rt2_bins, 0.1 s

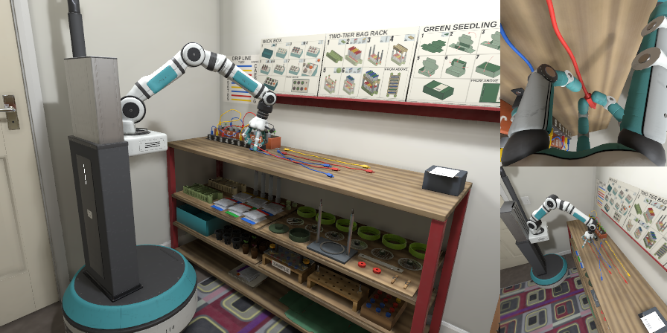R 576 -242 841, -14 25 -96, -45 84 29, 23, tips 0 -19 133, 112 -36 130, 13 16 134, -12 15 133, -113 -37 129. Base. Camera -622 -1312 1173, 71 65 -27, 68 -74 2

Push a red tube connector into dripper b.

0 125 138 133 125 128 131 241 128 128 128 128 128 128 128 127 127 128 128 128 128 128 128 128 128 128
